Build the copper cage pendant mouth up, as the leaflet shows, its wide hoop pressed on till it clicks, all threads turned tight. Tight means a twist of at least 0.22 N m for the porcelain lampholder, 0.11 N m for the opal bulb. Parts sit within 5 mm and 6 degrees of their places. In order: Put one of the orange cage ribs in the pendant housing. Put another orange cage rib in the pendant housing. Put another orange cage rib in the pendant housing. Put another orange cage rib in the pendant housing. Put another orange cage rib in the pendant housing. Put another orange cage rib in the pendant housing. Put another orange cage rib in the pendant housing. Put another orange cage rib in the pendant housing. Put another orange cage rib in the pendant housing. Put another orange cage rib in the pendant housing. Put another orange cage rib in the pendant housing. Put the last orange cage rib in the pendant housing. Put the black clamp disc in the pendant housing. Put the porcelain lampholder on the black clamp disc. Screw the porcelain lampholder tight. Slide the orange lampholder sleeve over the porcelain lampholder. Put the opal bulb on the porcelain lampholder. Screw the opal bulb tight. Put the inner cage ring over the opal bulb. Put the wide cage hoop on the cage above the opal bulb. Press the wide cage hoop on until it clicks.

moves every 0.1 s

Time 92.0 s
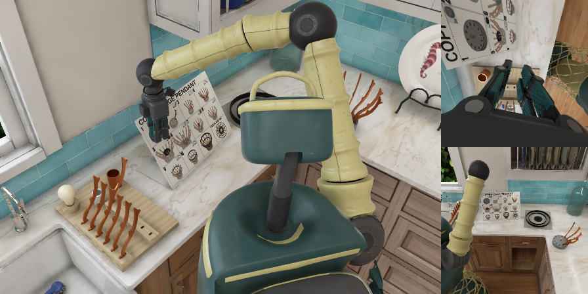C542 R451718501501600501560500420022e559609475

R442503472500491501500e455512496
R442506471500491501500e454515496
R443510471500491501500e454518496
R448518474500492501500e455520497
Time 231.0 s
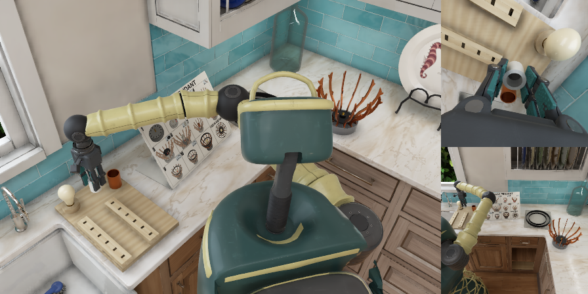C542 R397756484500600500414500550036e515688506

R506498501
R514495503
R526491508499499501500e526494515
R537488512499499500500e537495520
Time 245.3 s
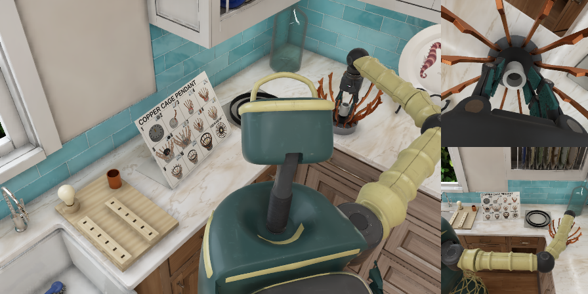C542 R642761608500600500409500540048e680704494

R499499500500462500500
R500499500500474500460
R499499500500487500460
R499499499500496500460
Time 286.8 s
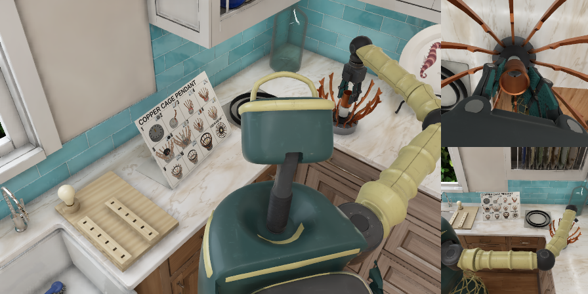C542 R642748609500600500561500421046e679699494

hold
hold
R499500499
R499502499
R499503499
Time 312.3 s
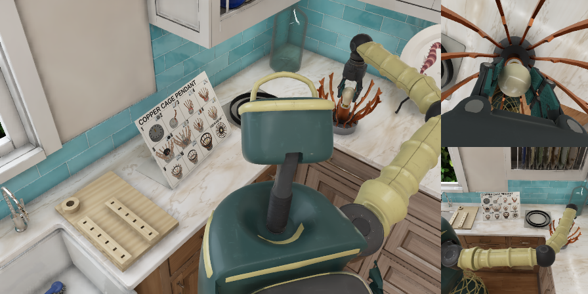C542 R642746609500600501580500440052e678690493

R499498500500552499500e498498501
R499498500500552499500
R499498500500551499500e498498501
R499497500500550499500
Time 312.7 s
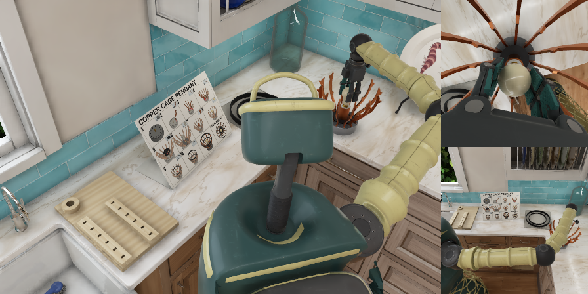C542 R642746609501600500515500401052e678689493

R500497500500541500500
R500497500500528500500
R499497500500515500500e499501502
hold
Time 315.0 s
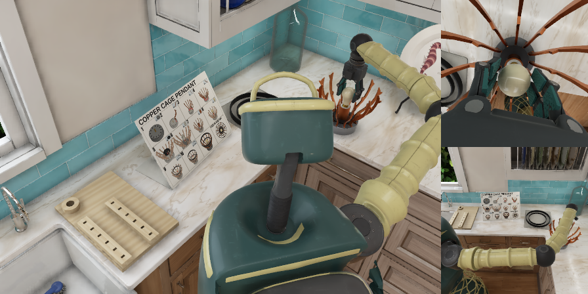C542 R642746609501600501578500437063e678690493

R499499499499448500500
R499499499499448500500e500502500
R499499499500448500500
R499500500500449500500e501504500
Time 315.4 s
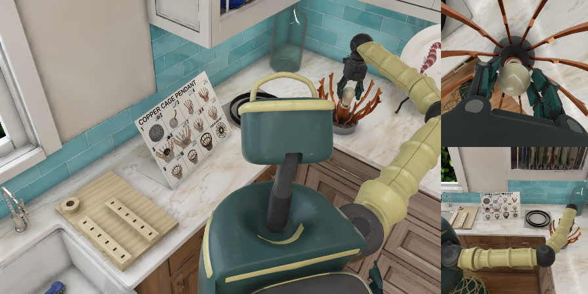C542 R642746609500600501600500501063e678691493

R499499500500449500500
R499500500500448500500
R499499499500448500500e500504502
R499499499500448500500
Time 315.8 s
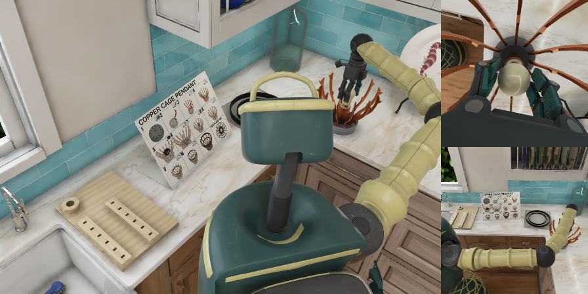C542 R642746609500600501564500577063e678692493

R499499499500449500500
R499499500499449500500e499503501
R499499499499448500500
R499500499500448500500
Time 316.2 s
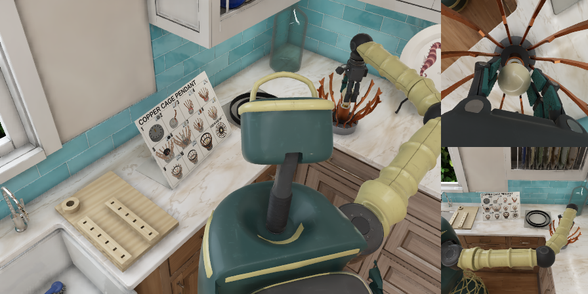C542 R642746609500600500491500600063e678693494

R499499500501448500500e501502500
R499499500500449500500
R499499499500449500500
R499499499500448500500e501502499
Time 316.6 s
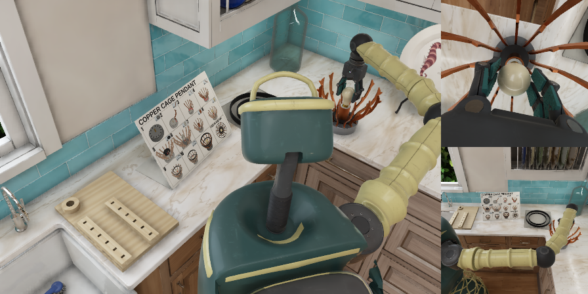C542 R642746609500600500424500565063e678693494

R500499499500449500500
R500500500500457500500e500504501
R499499500500468500486
R499500499500481500500
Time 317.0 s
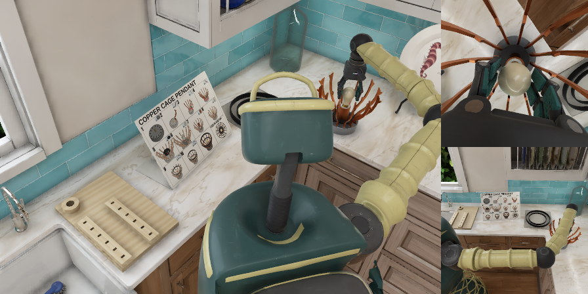C542 R642746609500600500401500516062e678694494

R499499499500492500500
hold
hold
R499499499500506500500
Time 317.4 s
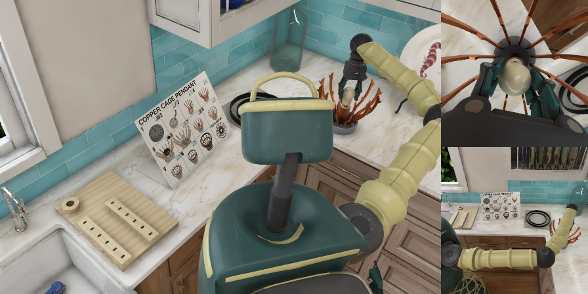C542 R642746609500600500400500509052e678694494

R499499499500516500500
R499499499500529500500e500500500
R499499499500542500500
R499499499500549500500e500500500
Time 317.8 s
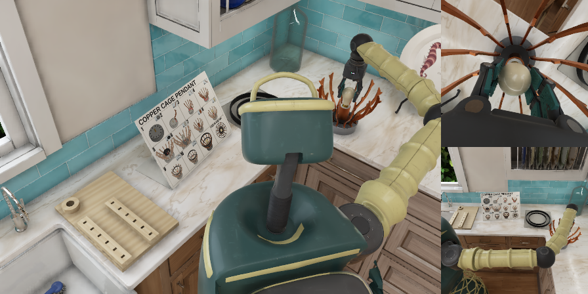C542 R642746609500600500418500557052e678694494

R499499499500551499500
R499499499500551499500
R499499499500551499500e500498499
R499499500500552499500
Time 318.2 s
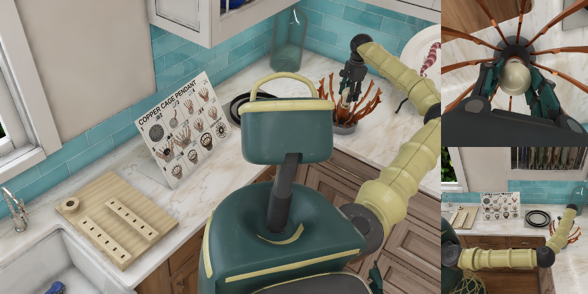C542 R642746609500600500471500596052e678693494

R499499500500552500500e499501502
R499499500500552500500
R499499500500552500500
R499499500500552499500e499498500
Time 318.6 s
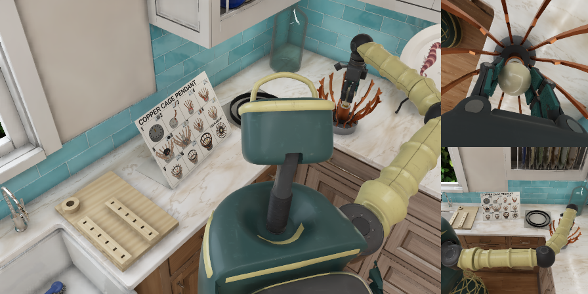C542 R642746608500600500555500583052e678692494

R499499500500551499500
R499499501500551499500
R499499501501552499500e500498499
R499499501501552499500
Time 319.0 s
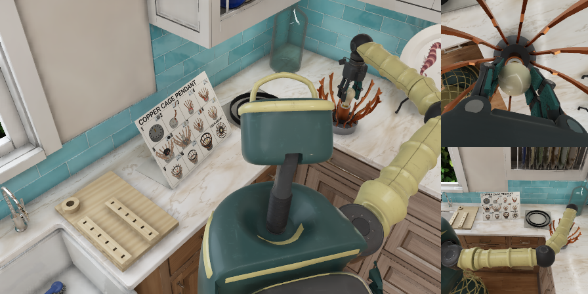C542 R642746608500600500595500530052e678691494

R499499501501552499500e500499500
R500499501500552499500
R500499501500552499500
R500499501500552499500e499499501
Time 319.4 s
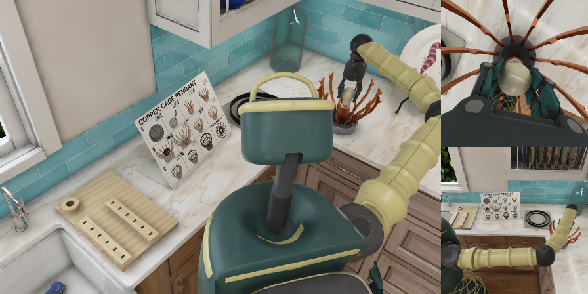C542 R641746608499600500584501446052e678690493

R500499501500551499500
R500499501500551499500
R500499501500552498500e498497501
R500499501500552499500
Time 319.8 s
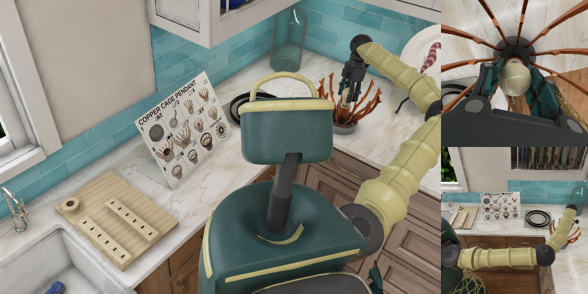C542 R641747609500600500522500402052e678690493

R500499500500545499500
R500499500500533499500
R500499500500520500500e499501502
R500499500500509500500
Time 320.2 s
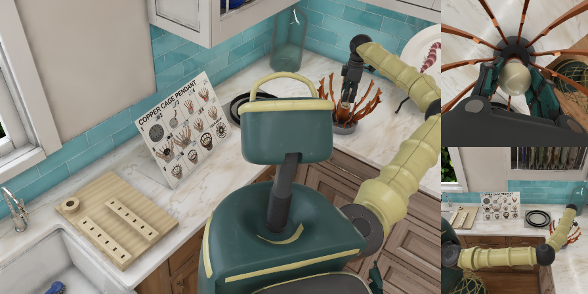C542 R641747609500600500479500402052e678689493

hold
hold
R499499500500500500500
hold
hold
hold
R499499500500500500500
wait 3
R499499500500500500511
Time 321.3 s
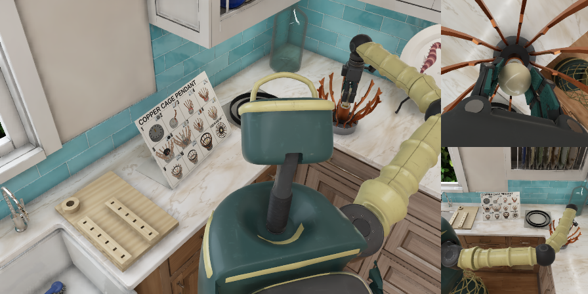C542 R641747609500600500478500403052e677689493

hold
hold
hold
hold
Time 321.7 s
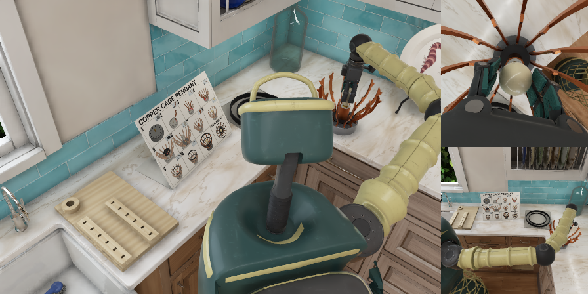C542 R641747609500600500478500403063e677689494

R500499499500493500500
R500499499500483500500
R500499499500471500500
R500499499500459500500e501503500
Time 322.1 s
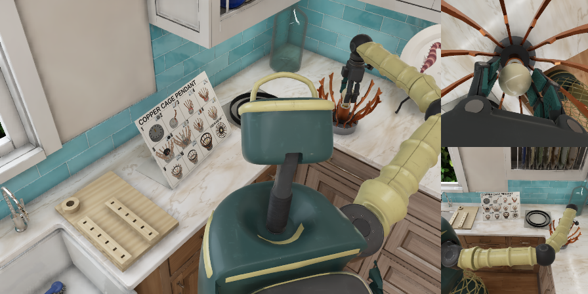C542 R642747609500600500510500401063e677689493

R499499500500451500500
R499500500499448500500e500505500
R499499500500448500500
R500499499500449500500
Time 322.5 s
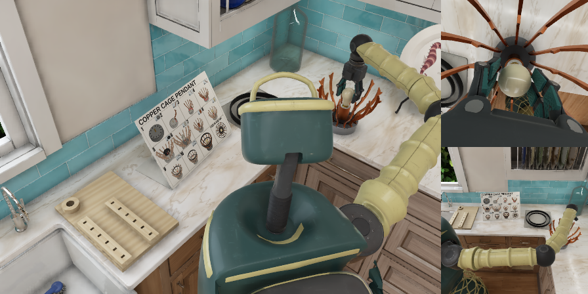C542 R642747609500600500577500436063e678690494

R499499499500449500500e500502501
R499499499500448500500
R499500500500448500500e500504502
R499499500500448500500
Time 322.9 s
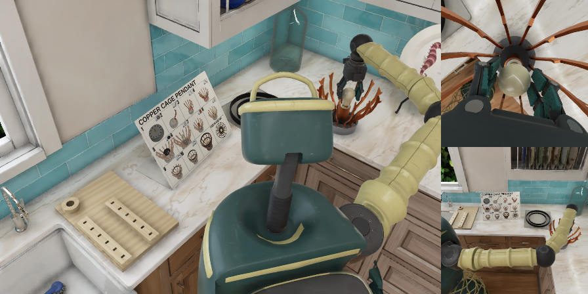C542 R642747609500600500600500498063e678691494

R499499499500448500500
R499498499500449500500e501504500
R499498499500449500500
R499500500500448500500
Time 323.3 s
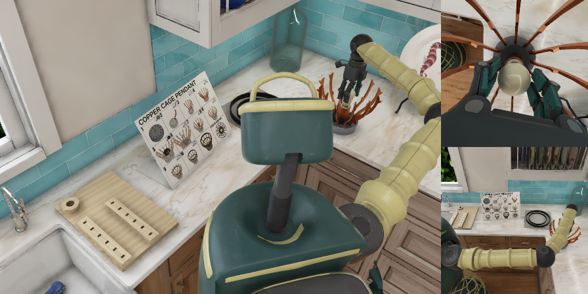C542 R642746609500600500565500576063e678692494

R499500500500448500500e500503501
R499499499500449500500
R499499499500449500500
R499498500500448500500e500502500
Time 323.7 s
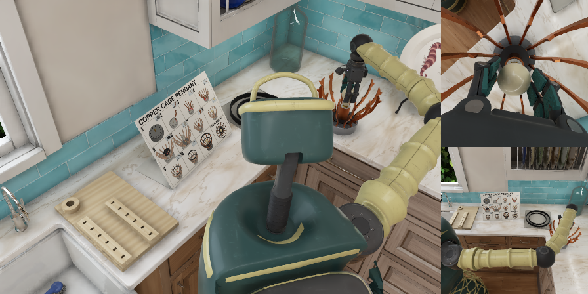C542 R642746609500600500494500600063e678693494

R499499500500448500500
R499500499500448500500
R499499499500448500500e501504500
R499498499500449500500
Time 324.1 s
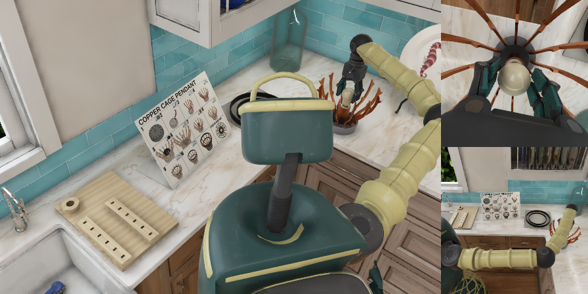C542 R641746609500600500425500566063e678694494

R500500500500449500500
R499500500500455500500
R499499499500467500500e500502501
R499499499500480500486
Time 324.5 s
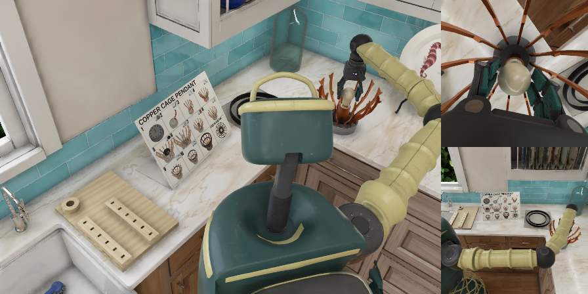C542 R642746609500600500401500517063e678694494

R500499499500491500500
hold
R499499500
R499499500500506500500
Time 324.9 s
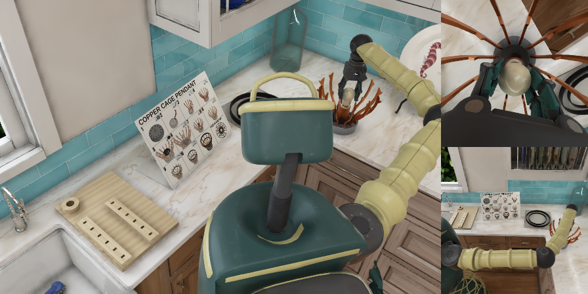C542 R642747609500600500400500509052e678694494

R499499500500515500496
R499499500500527499500e500501499
R499499500500540499500
R499499500500549500500
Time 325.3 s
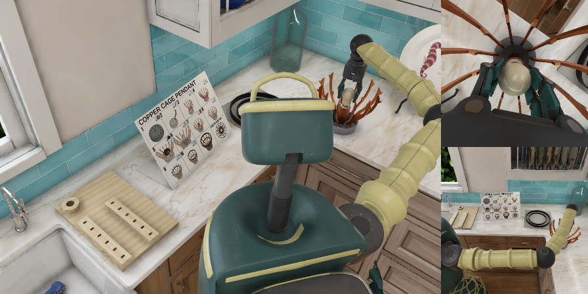C542 R642747609500600500411500546052e678694494

R499499500500551499500e499499501
R499499500500552499500
R499499500500552499500
R499499500500552499500e499499501
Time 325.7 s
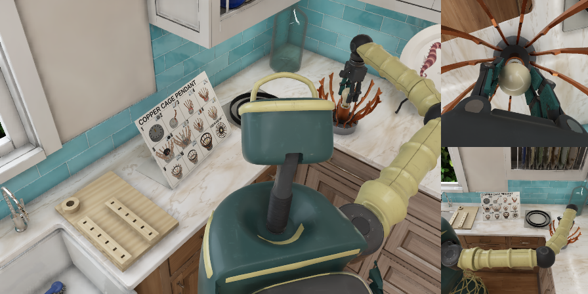C542 R642747609500600500479500598052e678693494

R499499500500551499500
R499499500500551500500
R499499500500552500500e499498501
R499499500500552499500
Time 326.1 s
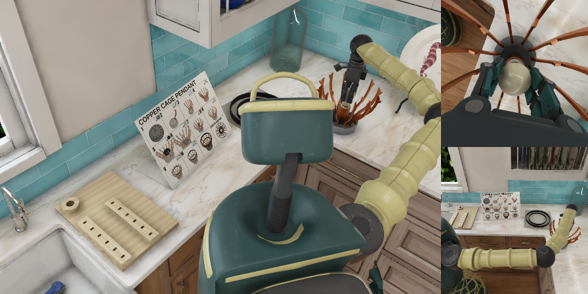C542 R642747608500600500553500585052e678693494

R499499500500552499500e499498500
R499499500500552500500
R499499501501552500500e500499500
R499499501501551499500
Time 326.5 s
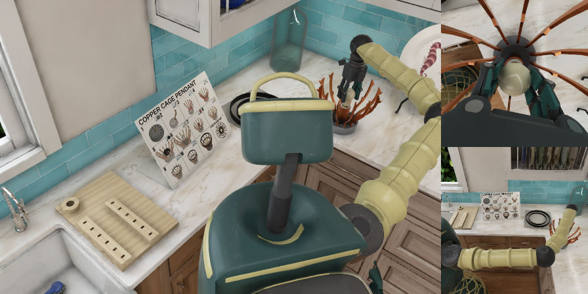C542 R642747608500600500597500522052e678692494

R499499501500551499500e499499500
R499499501500552499500
R499499501500552499500
R500499501500552499500e499498500
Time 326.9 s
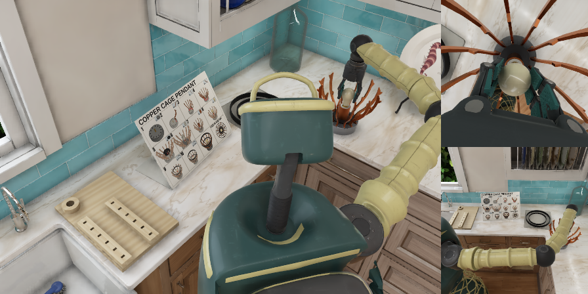C542 R641747608499600500585501448052e678690494

R500499501500552499500
R500499500500552499500
R500499500500551498500e499498500
R500499500500551499500
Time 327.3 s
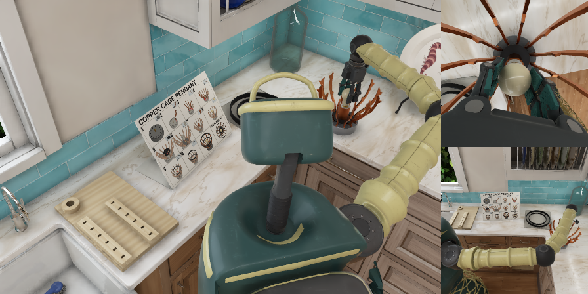C542 R641747609500600500524501403052e678690493

R500499500500546499500
R500499500500535499500e498497502
R500499500500522500500
hold
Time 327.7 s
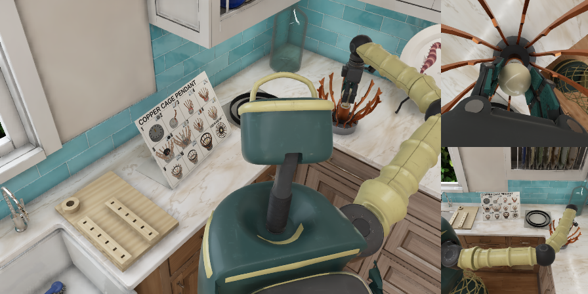C542 R641747609500600500479500402052e678689493

R500499500500502500500
hold
hold
R500499500500500500511
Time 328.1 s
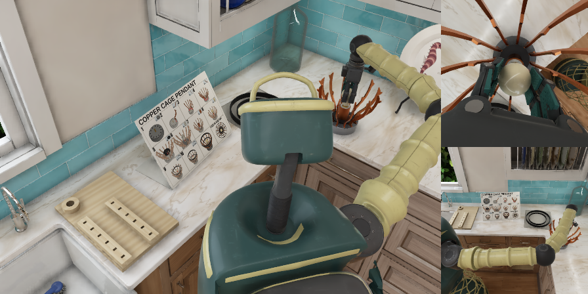C542 R641747609500600500478500402053e678689493

hold
hold
hold
R499499499500495500500
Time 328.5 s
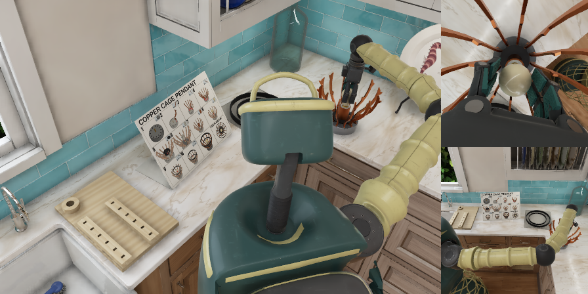C542 R642747609500600500479500402063e678689493

R499499499500486500500
R499499499500474500500e500503502
R499499500500461500500
R499499500500452500500e500503501
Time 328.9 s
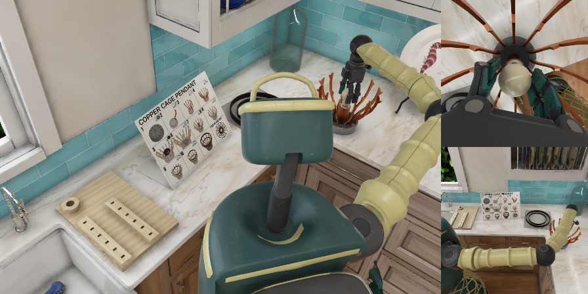C542 R642747609500600500525500403063e678689493

R499498499500449500500
R499499499500449500500e500503502
R499499499500448500500
R499500499500448500500e500503502
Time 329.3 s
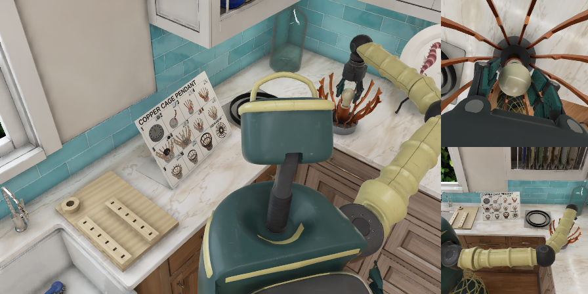C542 R642747609500600500586500448063e678690493

R499500500500448500500
R499499500500449500500e500504501
R499498500500449500500
R499499499500448500500
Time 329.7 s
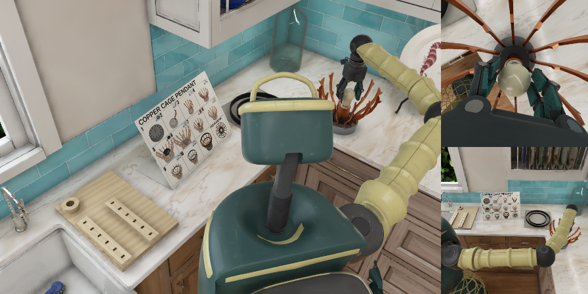C542 R642747609500600500597500523063e678692494

R499499499500448500500e501504500
R499499499500448500500
R500500500500448500500
R499499500500449500500e500502500
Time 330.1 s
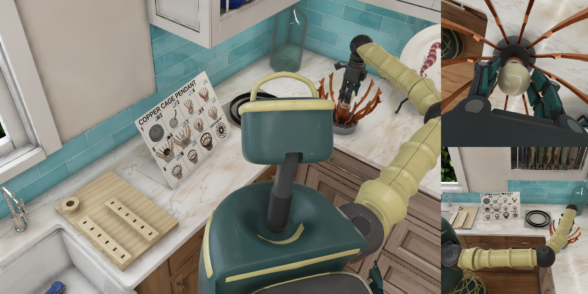C542 R642747609500600500553500585063e678692494

R499499499500449500500
R499500499500448500500
R499499499500448500500e501504500
R499499499500448500500
